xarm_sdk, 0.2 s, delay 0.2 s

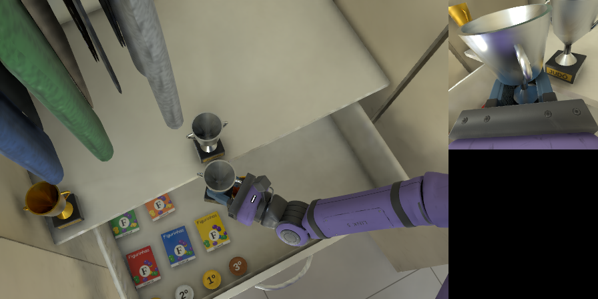R 542 -488 867, 99 -16 -4, -16 -99 0, 34. Camera 454 -262 1791, 10 -31 -94, -95 -31 0
arm.set_servo_cartesian([542.0, -488.3, 866.7, -173.0, -87.8, -16.1])
arm.set_gripper_position(305)

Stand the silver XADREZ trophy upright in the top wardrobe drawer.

arm.set_servo_cartesian([462.2, -542.0, 849.4, -182.8, -88.0, 7.5])
arm.set_gripper_position(215)
